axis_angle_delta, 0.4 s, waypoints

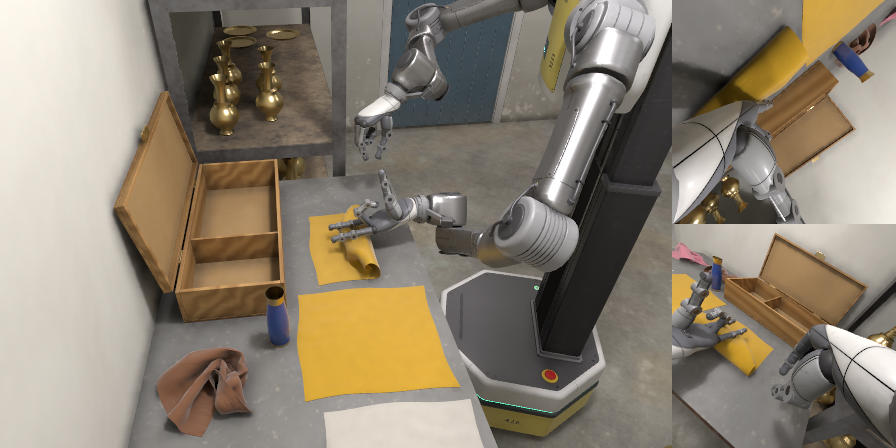R 514 134 133, -2 19 -98, 85 53 9, 7, tips 16 34 134, 16 68 135, 7 47 80, -11 44 71. L 516 345 135, 72 22 66, -61 -25 75, 104, tips 6 31 124, 29 -155 105, 6 -38 78, -19 -156 106. Base. Camera 365 1200 742, 18 -77 -61, -98 -22 0

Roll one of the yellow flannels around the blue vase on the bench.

right position: 0.0 0.0 0.0; gripper: 0.7; thumb: -0.1 0.0 0.0; index: 0.0 0.0 0.0; middle: 0.0 0.0 0.0; ring: 0.0 0.0 0.0
left position: 1.8 0.7 -0.1; rotation: -0.48 0.87 -0.11 0.1; thumb: 0.0 0.1 -0.1; index: 0.0 -0.2 -0.3; middle: 0.0 0.0 0.0; ring: 0.0 -0.1 -0.2
base: 0.0 0.0 0.0
